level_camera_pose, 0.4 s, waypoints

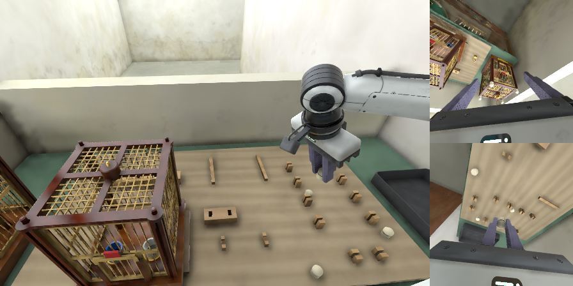R 269 362 357, 37 91 17, -40 -1 92, 23. L -461 157 -3, -36 87 35, -70 0 -71, 128. Base. Head -25 37. Camera 587, 0 60 80, 100 0 0
R567591339537591517460499592023 L385539249464587535430500429128 B500500500 E500500

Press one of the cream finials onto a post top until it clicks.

R542577333527591531425500566000
